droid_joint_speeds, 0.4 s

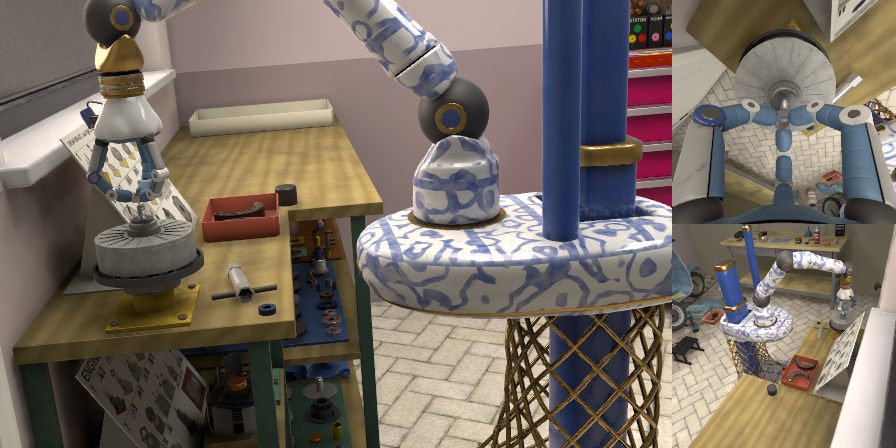R joints 16 34 45 87 -25 70 -165, 543 120 971, 0 0 -100, -95 -30 0, 14, tips 0 -15 132, 12 7 132, -13 7 132. Torso joints 478. Camera 325 1209 1225, -5 -96 -28, -99 8 -7

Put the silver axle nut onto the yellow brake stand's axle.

[0.00, 0.01, -0.02, 0.04, 0.00, -0.04, 0.06, 1.00, 0.000, 0.000, 0.000, 0.000, 0.000, 0.000, 0.000, 0.000, 0.000, 0.000]
